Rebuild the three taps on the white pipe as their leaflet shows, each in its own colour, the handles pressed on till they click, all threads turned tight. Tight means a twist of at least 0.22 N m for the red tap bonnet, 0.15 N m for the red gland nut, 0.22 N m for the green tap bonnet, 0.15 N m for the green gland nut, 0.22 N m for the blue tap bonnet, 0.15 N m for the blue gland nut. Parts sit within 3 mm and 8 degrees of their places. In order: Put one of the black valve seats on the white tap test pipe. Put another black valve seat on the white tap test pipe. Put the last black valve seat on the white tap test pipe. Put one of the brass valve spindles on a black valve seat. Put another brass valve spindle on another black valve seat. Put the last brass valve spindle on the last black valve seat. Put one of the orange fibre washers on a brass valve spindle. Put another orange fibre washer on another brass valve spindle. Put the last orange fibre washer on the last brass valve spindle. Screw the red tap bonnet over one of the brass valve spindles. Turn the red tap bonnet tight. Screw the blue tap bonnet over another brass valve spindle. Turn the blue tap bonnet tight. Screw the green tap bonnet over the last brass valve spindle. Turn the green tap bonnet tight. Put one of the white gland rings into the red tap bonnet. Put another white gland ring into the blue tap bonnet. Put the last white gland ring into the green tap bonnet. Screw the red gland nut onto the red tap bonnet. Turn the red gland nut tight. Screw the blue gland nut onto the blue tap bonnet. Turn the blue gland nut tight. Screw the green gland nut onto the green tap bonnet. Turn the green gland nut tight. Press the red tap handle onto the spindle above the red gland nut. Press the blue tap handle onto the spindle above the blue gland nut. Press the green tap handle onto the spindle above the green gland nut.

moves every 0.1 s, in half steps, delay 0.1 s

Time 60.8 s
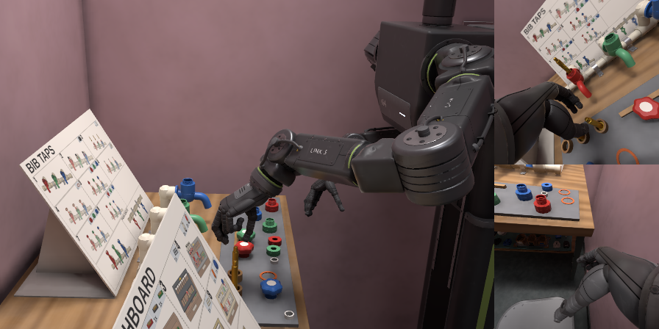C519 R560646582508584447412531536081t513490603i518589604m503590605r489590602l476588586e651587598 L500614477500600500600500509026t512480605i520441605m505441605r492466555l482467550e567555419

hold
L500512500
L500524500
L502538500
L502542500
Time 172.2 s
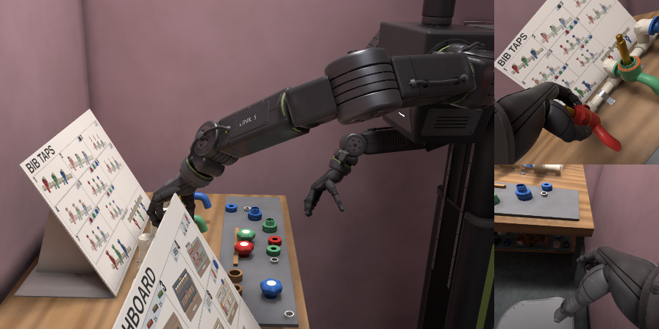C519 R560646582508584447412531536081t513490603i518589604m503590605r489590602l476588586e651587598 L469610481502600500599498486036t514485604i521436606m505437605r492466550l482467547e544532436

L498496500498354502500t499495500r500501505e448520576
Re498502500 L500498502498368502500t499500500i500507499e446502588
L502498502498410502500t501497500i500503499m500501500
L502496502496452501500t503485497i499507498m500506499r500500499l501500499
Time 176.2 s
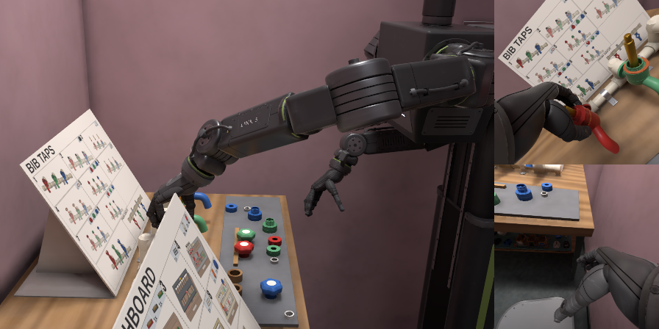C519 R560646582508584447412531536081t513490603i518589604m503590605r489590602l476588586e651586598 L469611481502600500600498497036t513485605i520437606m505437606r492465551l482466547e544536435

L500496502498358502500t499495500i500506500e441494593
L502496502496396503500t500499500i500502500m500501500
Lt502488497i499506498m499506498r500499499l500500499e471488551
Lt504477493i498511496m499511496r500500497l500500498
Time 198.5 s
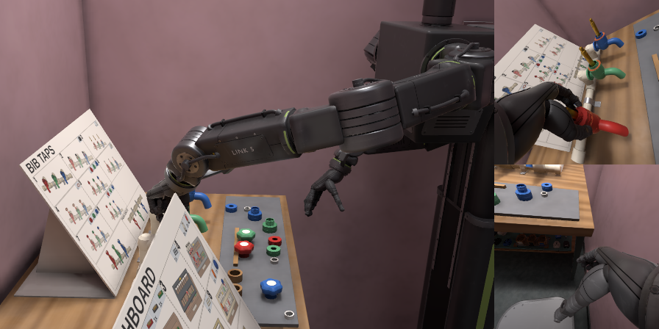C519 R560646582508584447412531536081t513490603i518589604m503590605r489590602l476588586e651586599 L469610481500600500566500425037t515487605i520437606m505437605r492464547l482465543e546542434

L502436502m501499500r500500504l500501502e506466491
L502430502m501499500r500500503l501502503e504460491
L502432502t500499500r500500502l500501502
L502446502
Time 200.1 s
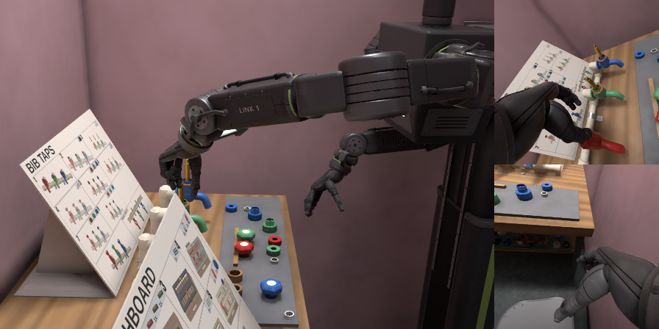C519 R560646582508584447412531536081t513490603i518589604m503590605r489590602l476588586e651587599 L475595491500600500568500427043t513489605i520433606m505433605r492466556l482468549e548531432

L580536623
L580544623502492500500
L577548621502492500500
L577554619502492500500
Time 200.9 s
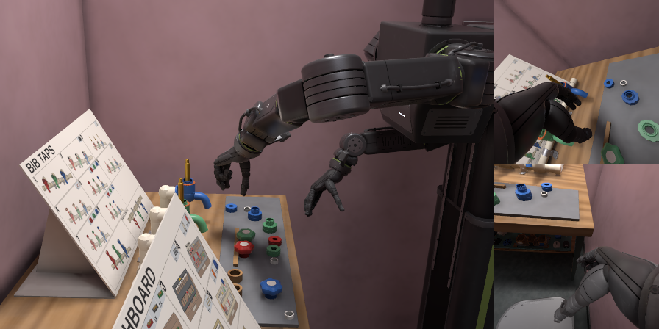C519 R560646582508584447412531536081t513490603i518589604m503590605r489590602l476588586e651587599 L499611530501600499574499433043t513489605i520433606m506433605r492466556l482468549e537535447

L562566596
L553562579500494500500
L540550557
L528538539500496500500
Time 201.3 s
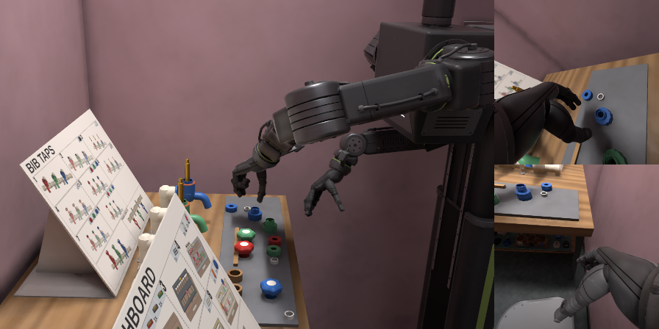C519 R560646582508584447412531536081t513490603i518589604m503590605r489590602l476588586e651587599 L508622545500600500576499436043t513488605i520433605m506433605r492466556l482468549e533548459

hold
L508510509
hold
hold
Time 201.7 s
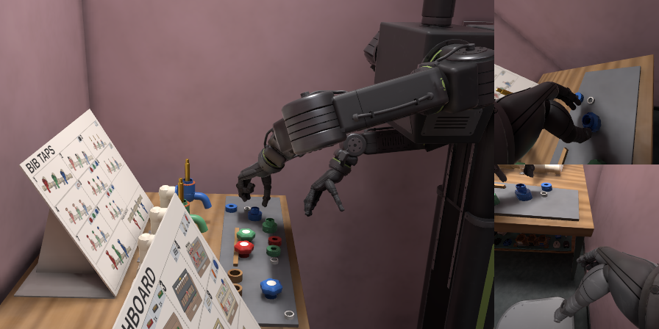C519 R560646582508584447412531536081t513490603i518589604m503590605r489590602l476588586e651587599 L511625549500600500577499437043t513488605i520433605m506433605r492466556l482468549e532553464

hold
hold
hold
L502498498
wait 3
L502512498
L502524498
L502538498
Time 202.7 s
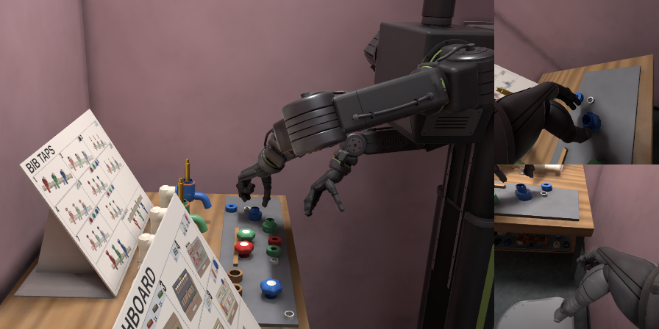C519 R560646582508584447412531536081t513490603i518589604m503590605r489590602l476588586e651587599 L511626549500600500577500436043t513488605i520433605m506433605r492466556l482468549e532554463

L502542500e505524507
L504538499e505524507
L504530499e503516505
hold
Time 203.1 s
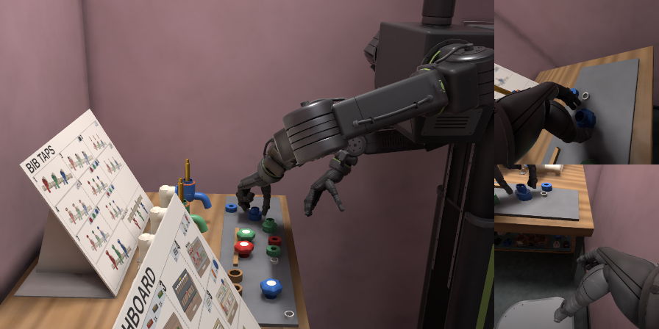C519 R560646582508584447412531536081t513490603i518589604m503590605r489590602l476588586e651587599 L511632549501600500577499436043t513488605i520433605m506433605r492466556l482468549e533558465

hold
hold
Lt499497500i500503500m500503500
Lt499495500i500505500m500505500
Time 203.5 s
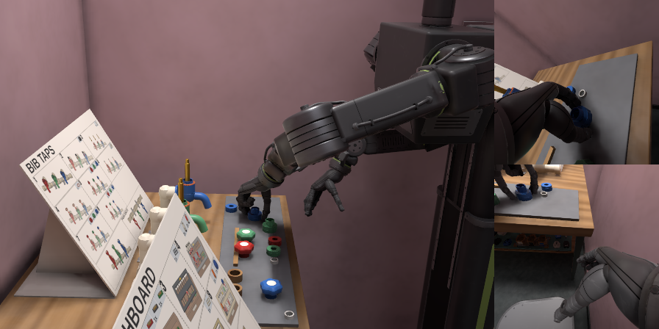C519 R560646582508584447412531536081t513490603i518589604m503590605r489590602l476588586e651587599 L511634549500600500577500436043t513488605i520433605m506433605r492466556l482468549e533559465

Li500505500
Lt500495500i500505500m500505500
Lt500496500i500506500m500505500
Lt500496500i500506500m500505500
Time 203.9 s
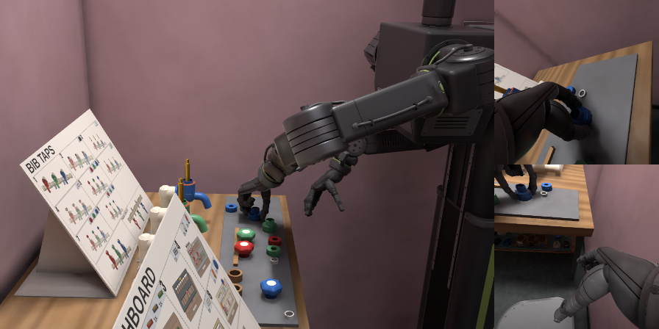C519 R560646582508584447412531536081t513490603i518589604m503590605r489590602l476588586e651587599 L511634549500600500577500436032t512483605i520438606m505439605r492466556l482468549e533559465

Lt500496499i500502499m500502499
Lt501485496i499506498m500505498r500500498l501499499
Lt503475492i499510497m499509496l501500498
Lt503473491i498513497m499512496r500500497
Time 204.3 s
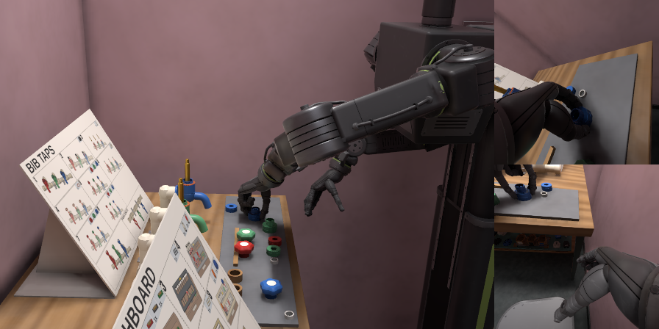C519 R560646582508584447412531536081t513490603i518589604m503590605r489590602l476588586e651587599 L511634549500600500577500436029t512482604i520440605m506440605r492466555l482467549e533559465

L502498500i498514496m499513495l500500498
L502486500r500500498l500500498
L502472500r500500498
L502462500r500500498l501499498
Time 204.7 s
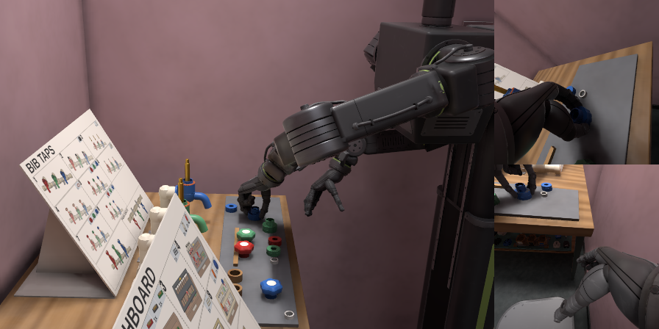C519 R560646582508584447412531536081t513490603i518589604m503590605r489590602l476588586e651587599 L511634549500600500577500437027t513480604i520441605m504441605r492466552l482467546e533559465

L502462500
L502474500t502475492r500500498l500499498
hold
Lr499500498
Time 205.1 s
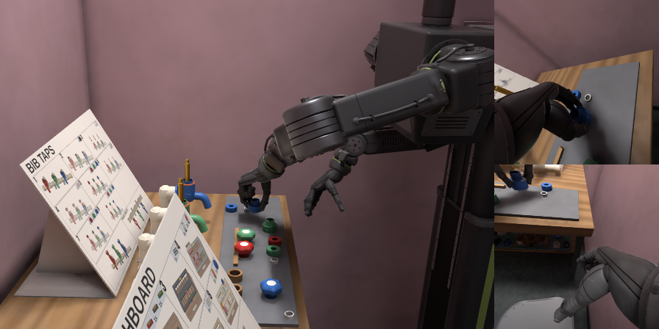C519 R560646582508584447412531536081t513490603i518589604m503590605r489590602l476588586e651587599 L511629549500600500577500437027t513480604i520441605m504441605r492466550l483466545e533556464

hold
L502498500
Lt501475492r500499499l500499499
L498490500500498502500
L490476502500494502500
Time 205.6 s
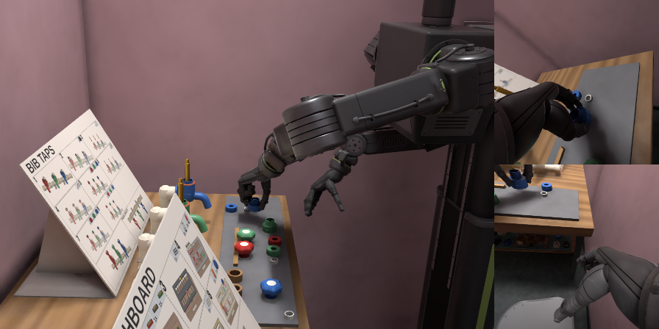C519 R560646582508584447412531536081t513490603i518589604m503590605r489590602l476588586e651587599 L511628549500600500577500437027t513481604i520441605m504441605r491466548l482466543e533555464

L474452503500488500500e491468506
L456426505500482500500e487450509
L438406506500478500500r500499499e485436515
L424394505500474500500e487436515
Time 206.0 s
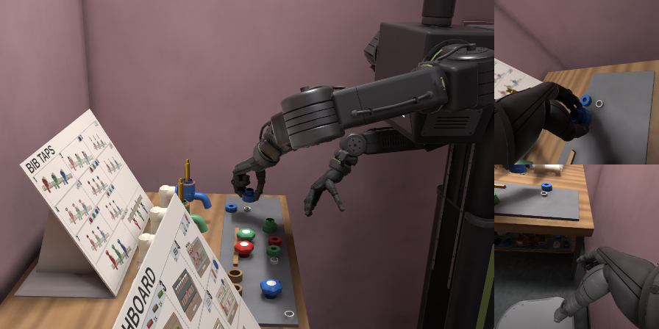C519 R560646582508584447412531536081t513490603i518589604m503590605r489590602l476588586e651587599 L506620549500600500581500442027t512481604i520441605m504441605r492466548l482465543e532551464

L413392505500472500500e488436521
L406394500500470500500e490440522
L402400497500470502500e491444526
L396406492500470502500e495452525
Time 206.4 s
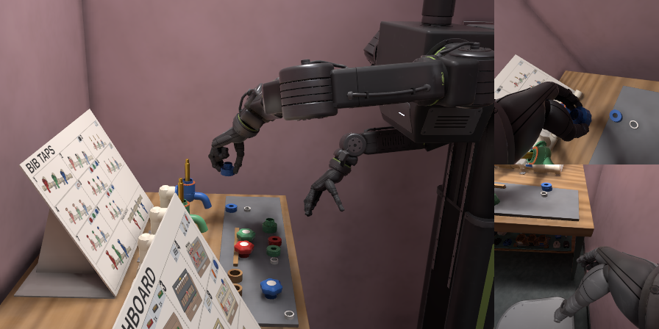C519 R560646582508584447412531536081t513490603i518589604m503590605r489590602l476588586e651587599 L492603550501600500590499456027t512481604i520441605m504441605r492465547l482465543e529541467

L400422487500472502500e495462527
L407440482500476500500
L424466478500480502500
L445492480500486502500
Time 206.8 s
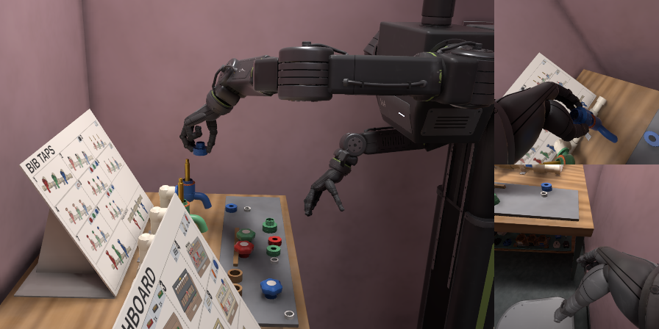C519 R560646582508584447412531536081t513490603i518589604m503590605r489590602l476588586e651587599 L475591548501600500595499470027t512481604i520441605m504441605r492465547l482465543e528534472

L466506484500490502500
hold
hold
hold
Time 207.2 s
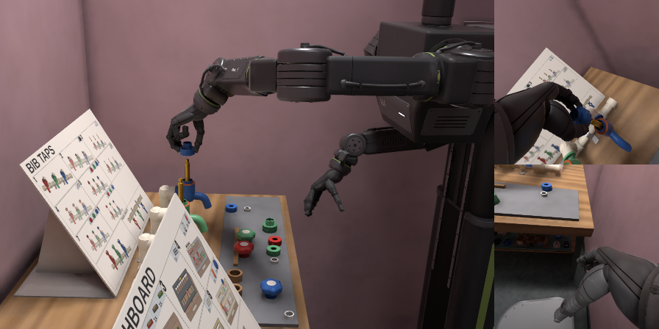C519 R560647582508584447412531536081t513490603i518589604m503590605r489590602l476588586e651587599 L469591546500600500597500475027t512481604i520441605m504441605r492465547l482465543e528535474

hold
L502512502
L501526504
L501542504
L500552502
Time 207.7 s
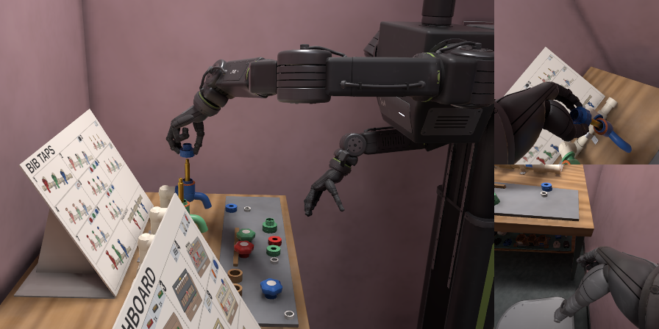C519 R560646582508584447412531536081t513490603i518589604m503590605r489590602l476588586e651587599 L469592546500600500597500475027t512481604i520441605m504441605r492465547l482465543e528536474

L502558500
L502556500e500528510
L504548499
L504538499
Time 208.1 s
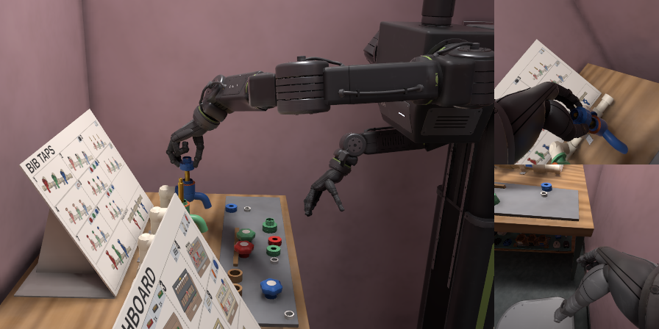C519 R560646582508584447412531536081t513490603i518589604m503590605r489590602l476588586e651587599 L469602546500600500597500475027t512481604i520441605m504441605r492465547l482465543e528541476

L504528499
L502520498
L502512498
hold
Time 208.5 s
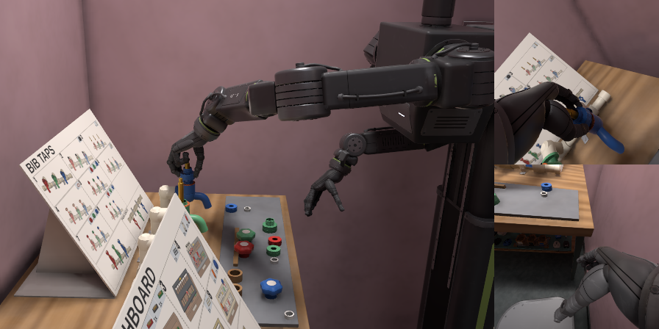C519 R560646582508584447412531536081t513490603i518589604m503590605r489590602l476588586e651587599 L469608546500600500597500475027t512481604i520441605m504441605r492465547l482465543e528544476

Lt502473491i499511497m501512496r500499500
hold
hold
L502502500500538500500t502471490m500513496
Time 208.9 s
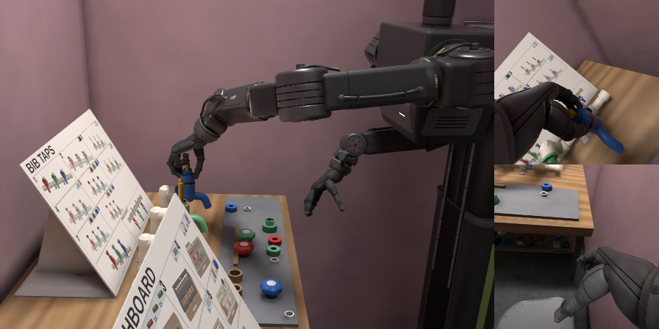C519 R560646582508584447412531536081t513490603i518589604m503590605r489590602l476588586e651587599 L469608546500600500597500475026t512481604i520443605m505441604r492464547l482465543e528544476

L504504499500576498500i498512497
L504504497500606498500t503471489
L504504497500616500500
L502502498500620502500m499514495
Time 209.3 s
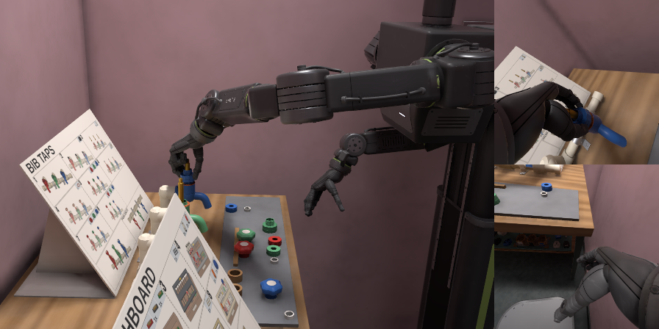C519 R560646582508584447412531536081t513490603i518589604m503590605r489590602l476588586e651587599 L469608546501600499584499446026t511481604i521443605m506441604r492464547l482465543e529544473

L501502496502622502500
L499502496502622500500
L502502498504616499500
L504502499504586499500
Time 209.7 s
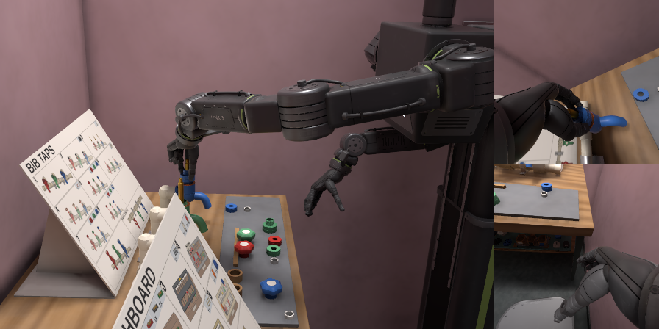C519 R560646582508584447412531536081t513490603i518589604m503590605r489590602l476588586e651587599 L469608546500600498533498406026t514480604i521442605m505441604r492464547l482465543e529552476

L504504499504550499500t499478493i498510497m500510497
Lt499492498i499503499m500504499
L502502500500500500500t500501500i500499500m500499500
L500502500498460500500t500501500i500499500m500498500e500494447
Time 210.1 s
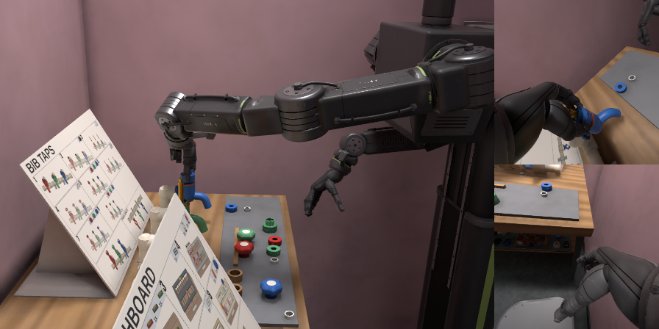C519 R560646582508584447412531536081t513490603i518589604m503590605r489590602l476588586e651587599 L469608546500600500497500400026t514480604i520442605m504441604r492464547l482465543e530554487

L500502500496416501500t500501500i500498500m500498500
L502502500498388500500t500501500i500498500m500497500
L506500501502378502500t500503500i500497500m500497500
L509500502506376501500m500498500e500468457
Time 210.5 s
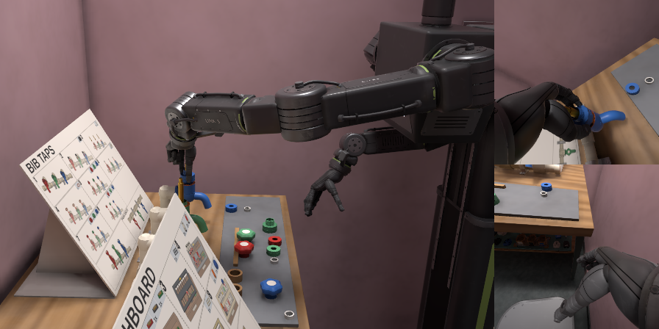C519 R560647582508584446412531536081t513490603i518589604m503590605r489590602l476588586e651587599 L469609546500600497531497405032t514484604i521439605m504439605r492464547l482465543e529551477

L507498503506370501500m500501500e500486488
L501496504505362503500t500501500i499500500m500501500r500500501l500500501
L496494503503354504500t499500500i500501500l500500502
L494494501501350506500
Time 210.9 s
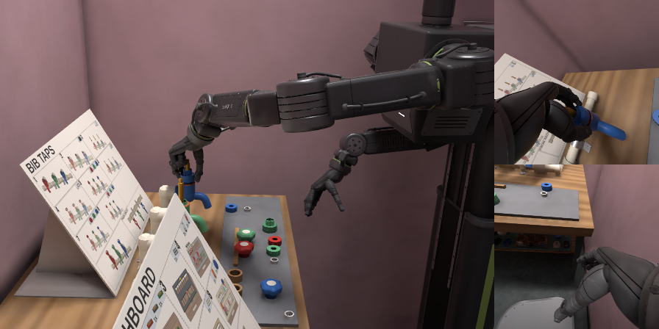C519 R560646582508584447412531536081t513490603i518589604m503590605r489590602l476588586e651587599 L470609546502600499586498449037t514486604i521437605m504437605r492464547l482465543e529547473

L496494501501350504500r500500501e498512613
L500496498499366504500t499496500i499504500m501503500r500502507l501502506e504498611
L504496497498410502500t499495500i499504500m501504500
L505496495498452502500i499504500
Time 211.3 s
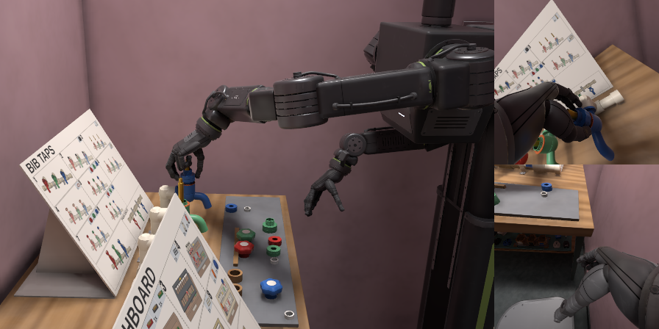C519 R560646582508584447412531536081t513490603i518589604m503590605r489590602l476588586e651587599 L469609546501600501596499527035t513486604i520438605m505438605r492465550l482466546e529549487

L505498495498482500500t501501500i500504500m500499500
Lt501496500i500501500m500502500
Lt502484497i499506499m500507498r500500499l500500498
Lt502477494i498509497m499510497r500500497
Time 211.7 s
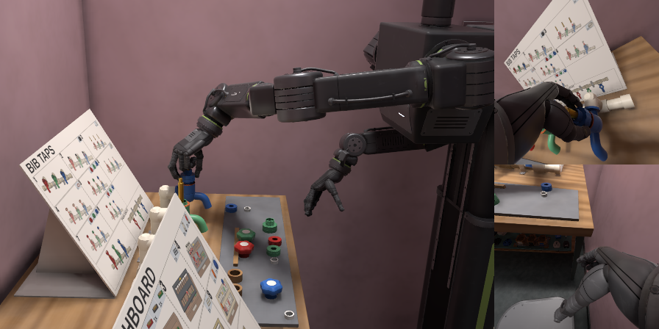C519 R560647582508584447412531536081t513490603i518589604m503590605r489590602l476588586e651587599 L469609546500600501589500546032t512485605i520441605m505439605r492466555l482467550e529548492

Li498510497
Lt502479494i499512497m500511497l501500498
Li499512497r500500498
L501498496500516500500t502478494r500500498l501500498
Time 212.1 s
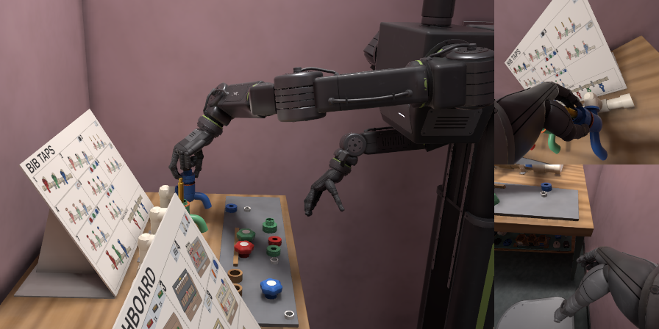C519 R560647582508584446412531536081t513490603i518589604m503590605r489590602l476588586e651587599 L469609546500600500589500546028t512482604i520441605m505440605r492466552l482467548e529548493

L502500498500560500500
L502500498500604500500t501477493i498512497m499511496r500500498l500500498
L502500498500634500500t502473491i498513496m499512495r500500498l500500498
L502500498502644500500t502471490i498514496m500513495r500500498
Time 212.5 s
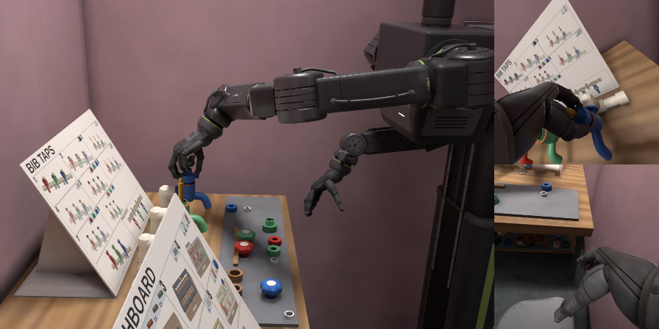C519 R560647582508584446412531536081t513490603i518589604m503590605r489590602l476588586e651587599 L469609546500600500597500522028t513482604i521442605m505441605r492466550l483467546e528548486

L502500498502644500500t502470489i498515495r500499498l500499498
L502500498502640500500
L500498498502634502500
L498498498502630502500
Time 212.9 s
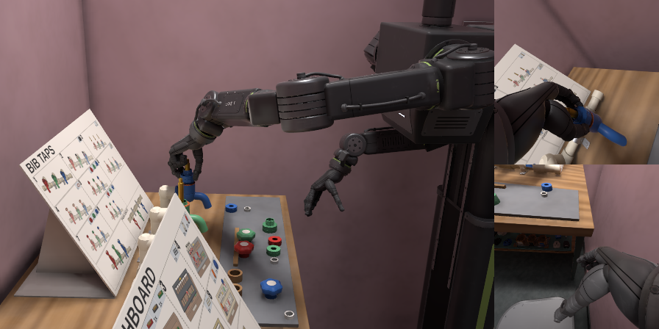C519 R560646582508584447412531536081t513490603i518589604m503590605r489590602l476588586e651587599 L469609546502600499584498446027t513481604i521442605m505441605r492465548l482466544e529548473

L498498498504628501500t502471490m499514495r499499499l500499500
L498498498504628501500
L500498500506610501500
L502500502506574501500
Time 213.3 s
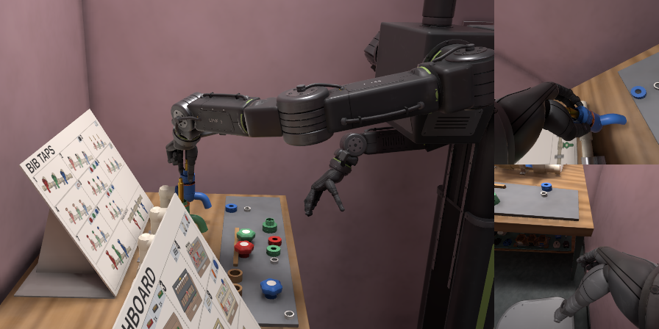C519 R560646582508584447412531536081t513490603i518589604m503590605r489590602l476588586e651587599 L469609546501600497536497407027t514481604i522442605m505442605r492465547l482466543e530554478

Lt498483496i498509498m500507498
Lt499498500i500501500m500501500
L500500500500486500500t500501500i500499500m500499500e500494478
L500500498498446500500t500501500i500498500m500498500
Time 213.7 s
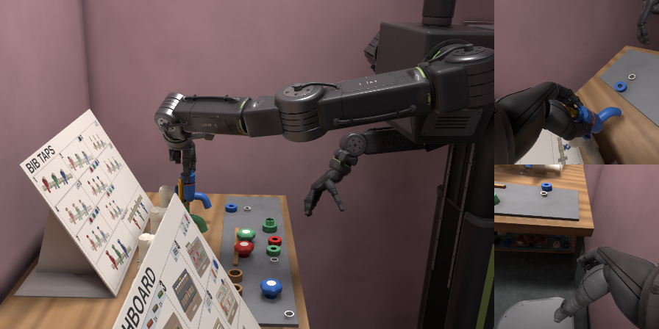C519 R560646582508584447412531536081t513490603i518589604m503590605r489590602l476588586e651587599 L469609546500600500496500400028t516482605i521441605m505442605r491464547l482465543e530554489

L500500498498410500500t499501500i500498500m500497500
L504500497500388500500t499501500i500498500m500496500
L508498498504380501500t499503499i500497500
L510498500504374501500i500497500m500499500e500472459
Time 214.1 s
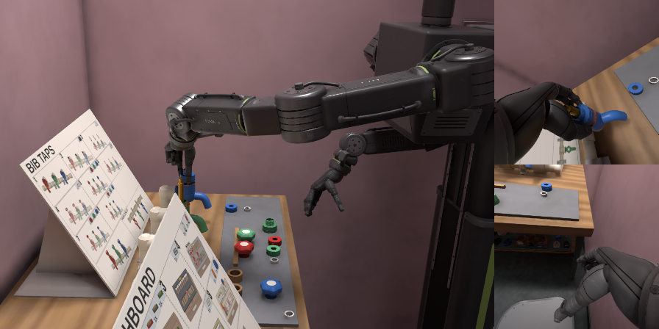C519 R560647582508584446412531536081t513490603i518589604m503590605r489590602l476588586e651587599 L468609545500600497535497406034t515485605i522438605m505439605r491464547l482465543e529552477

L509498502506368501500i500499500r500500501l500500501e500494492
L502496502504360501500t499500500i499501500r500500503l500500503e499510525
L498494502503354504500t499498500r500501503l500501503
L498496500501350504500t498495500i498505500m501500500r500502507l501502506e495502589
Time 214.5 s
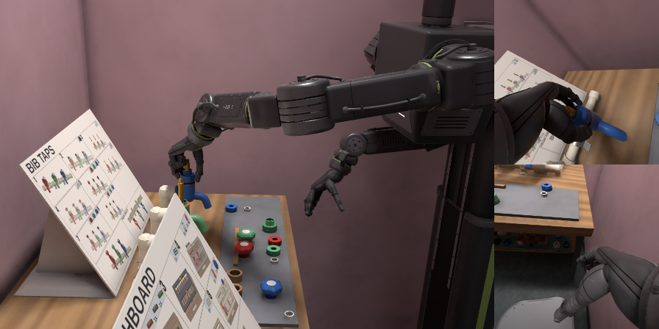C519 R560646582508584447412531536081t513490603i518589604m503590605r489590602l476588586e651587599 L469609545502600499588498452038t515487604i522436605m505437605r491465548l482465544e529548473

L500496500499350504500i499505500e498498615
L502496498499374504500t499496500i499505500e501488608
L504496499498418502500t500501500i500505500l500500501
Lt502495500i499503500m500502500
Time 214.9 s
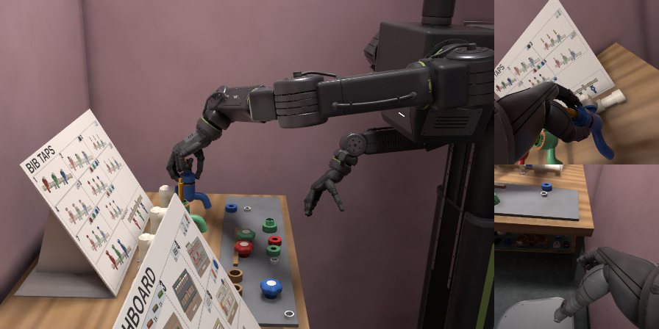C519 R560646582508584447412531536081t513490603i518589604m503590605r489590602l476588586e651587599 L469609546501600501595499530033t511485604i520441605m506437605r491467555l482467550e529549488

Lt503483497i499508498m499508498r500499498l500500498
L504498497498496500500t502478495i498510497m499510497r500500497
Lt501483496i499509497m500507498l501500498
L504498497498506500500t501480494i498511496m500508497r500500498l501499498
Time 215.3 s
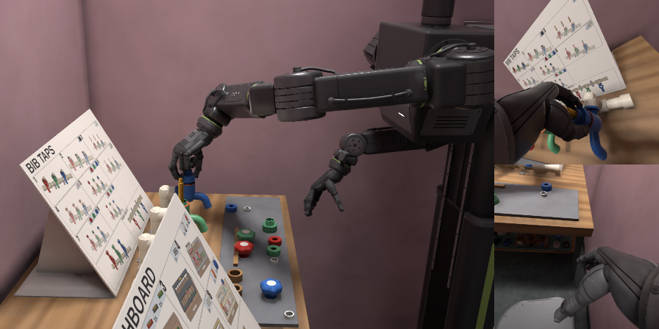C519 R560647582508584447412531536081t513490603i518589604m503590605r489590602l476588586e651587599 L469609546500600501589500546028t513482604i520442606m505440605r491466554l482467549e529548493

L501498496500546500500t502477493i498513496m500510497r500500498
L501498496500590500500t501480494i498512497m500509497r500500498l500500498
L501498496500626500500t501478494i499513497m500510497r500500498l500500498e499504392
L501498496500642500500t501475492i499514496m500510496r500500498
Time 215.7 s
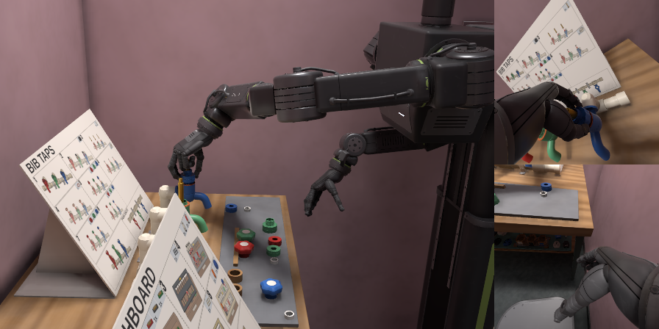C519 R560647582508584446412531536081t513490603i518589604m503590605r489590602l476588586e651587599 L469609546500600500596500528028t513482604i520442605m505440605r492466551l482467547e528547488

L501498496502644500500t501473491m499511496r500499498l500499498
L502498498502642500500r500499498
L499498496502636502500l500499498
L497498496505632503500
